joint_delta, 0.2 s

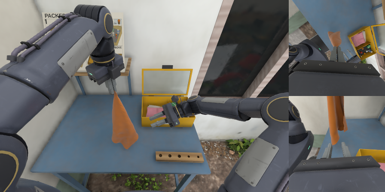R joints 16 33 18 103 40 63 -121, 431 -42 194, -14 90 -41, 99 15 0, 31. L joints -74 22 -60 70 -2 98 68, 413 119 414, 10 0 -100, 80 -59 8, 2. Torso joints 476. Base. Head 0 41. Camera 57 -1 697, 75 0 -66, 0 -100 0

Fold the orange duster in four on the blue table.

L500500500500500500500503 B500500500
